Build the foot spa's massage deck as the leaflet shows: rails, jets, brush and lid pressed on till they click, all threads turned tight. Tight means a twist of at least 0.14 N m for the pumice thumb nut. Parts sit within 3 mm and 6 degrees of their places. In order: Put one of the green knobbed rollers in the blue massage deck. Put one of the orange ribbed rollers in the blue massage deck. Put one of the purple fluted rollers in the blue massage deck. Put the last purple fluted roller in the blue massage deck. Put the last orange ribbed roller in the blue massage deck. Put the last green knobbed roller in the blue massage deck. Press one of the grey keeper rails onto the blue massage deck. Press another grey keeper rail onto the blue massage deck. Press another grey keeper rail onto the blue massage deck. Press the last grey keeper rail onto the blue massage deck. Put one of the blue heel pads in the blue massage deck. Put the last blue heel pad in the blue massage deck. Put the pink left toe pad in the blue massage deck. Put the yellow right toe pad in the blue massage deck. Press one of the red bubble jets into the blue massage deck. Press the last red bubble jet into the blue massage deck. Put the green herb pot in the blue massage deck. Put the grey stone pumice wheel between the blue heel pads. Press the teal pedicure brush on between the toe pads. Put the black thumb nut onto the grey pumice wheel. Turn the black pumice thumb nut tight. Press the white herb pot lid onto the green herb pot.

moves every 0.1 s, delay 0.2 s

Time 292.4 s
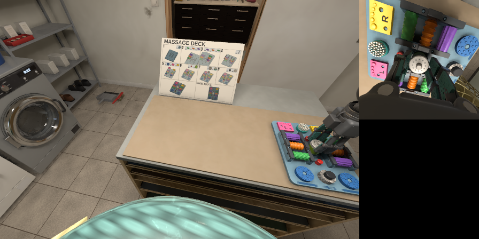C547 R632622330500600500481500402044e683558222

R499505500
R500505500
R500503500
R500504500
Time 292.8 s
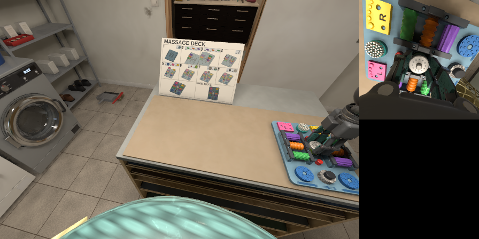C547 R632623330500600500481500402044e684559222

R500506500
R500507500
R499507500
R499508500
R500500501
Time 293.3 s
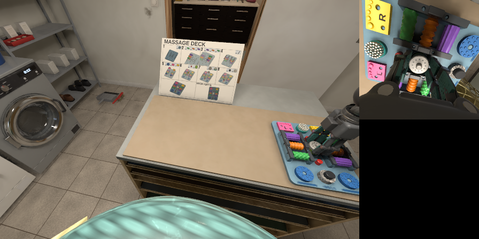C547 R633624330500600500481500402044e684559222

hold
hold
hold
R499501500
hold
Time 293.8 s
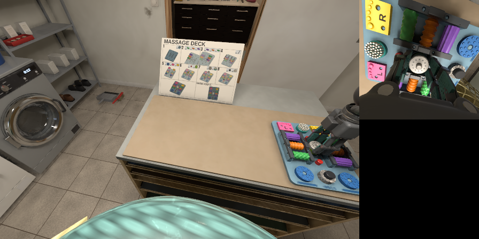C547 R633624330500600500481500402044e683559222

hold
R499500500
R499499500
R499500500
R499501500
R499502500
hold
hold
R500500500
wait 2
R499500500
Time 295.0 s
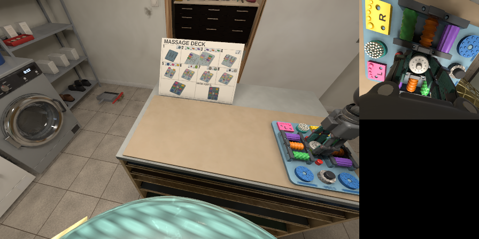C547 R633624330500600500481500402044e683559222

R499500500500500500510
hold
hold
hold
R499499500
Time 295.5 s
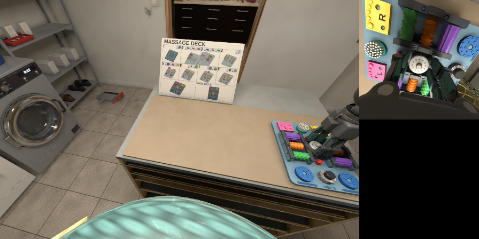C547 R632624330500600500481500402055e683559222

R499495500
R499489500
R499479500
R499468499
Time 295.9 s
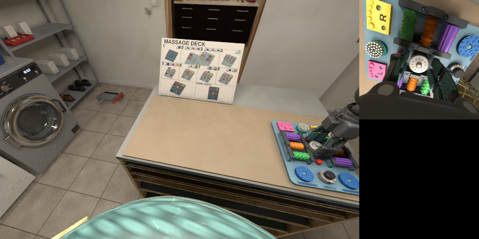C547 R632622330500600500481500402055e683558221

R498459492
R496456483
R494462475e500500481
R494471472
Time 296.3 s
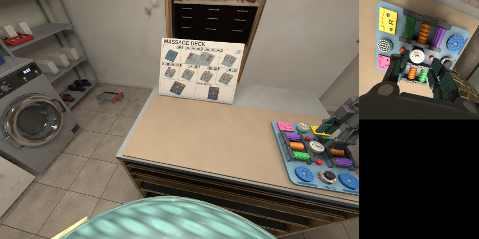C547 R632608327500600500481500402055e683555219

R495481474
R495487479
R495492485
R497495491
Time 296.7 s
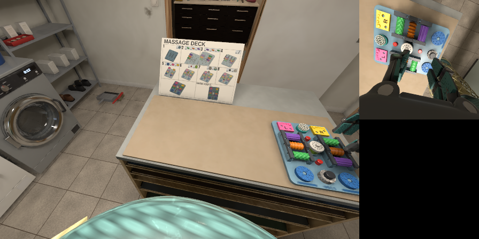C547 R630596316500600501481501402055e683555211

R499498496
hold
hold
hold
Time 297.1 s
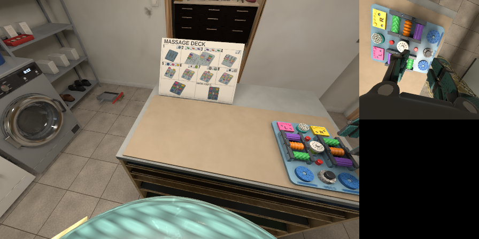C547 R629594313500600500481500402055e683556207

hold
hold
hold
hold
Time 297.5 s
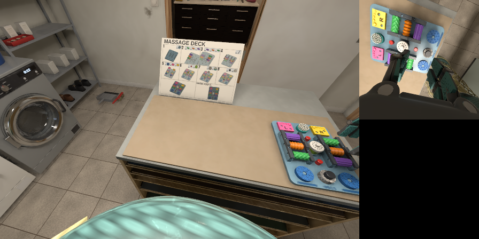C547 R629594313500600500481500402055e683556207

hold
hold
hold
hold
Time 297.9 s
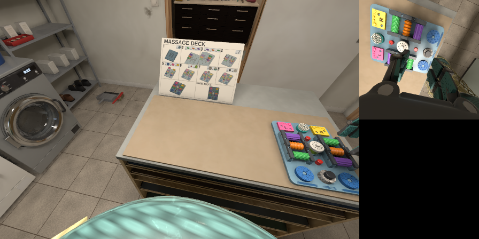C547 R629594313500600500481500402055e683556207

done
